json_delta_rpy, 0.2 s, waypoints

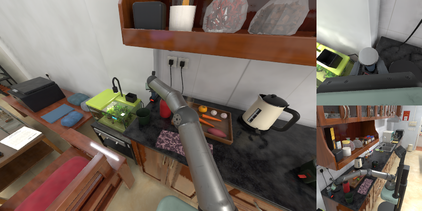R 693 565 117, 64 35 -69, 48 -88 -1, 35. Base. Head 26 40. Camera 9 187 589, 69 33 -64, 43 -90 0

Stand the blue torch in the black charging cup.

{"arm": {"position": {"x": 0.0, "y": 0.1, "z": -2.0}, "rotation": {"roll": -0.5, "pitch": -0.2, "yaw": 0.0}, "grip": 0.66}, "base": {"forward": 0.0, "left": -0.1, "turn_left": 0.0}}
